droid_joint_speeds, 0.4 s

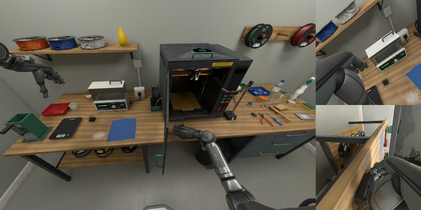R joints 8 15 92 -120 54 62, 658 -250 20, 80 0 -60, 0 100 0, 84, tips 18 5 148, 25 107 149, 5 106 149, -15 107 145, -33 108 129. L joints 47 57 96 55 -102 18, 689 497 460, 0 0 -100, -100 0 0, 114, tips 18 13 147, 25 -124 148, 5 -124 149, -15 -125 145, -33 -123 122. Torso joints 791. Camera 141 -6 769, 75 -7 -65, -9 -100 0

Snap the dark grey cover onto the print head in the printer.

[0.00, 0.00, 0.00, 0.00, 0.00, 0.00, 0.26, 0.000, 0.000, 0.000, 0.000, -0.001, 0.003, 0.000, 0.000, 0.000, 0.000, 0.000, 0.000, 0.000, -0.002, 0.000, 0.00, 0.00, 0.00, 0.00, 0.00, 0.00, 0.00, 0.000, 0.000, 0.000, 0.000, 0.000, 0.000, 0.000, 0.000, 0.000, 0.000, 0.000, 0.000, 0.000, 0.000, 0.000, 0.000]
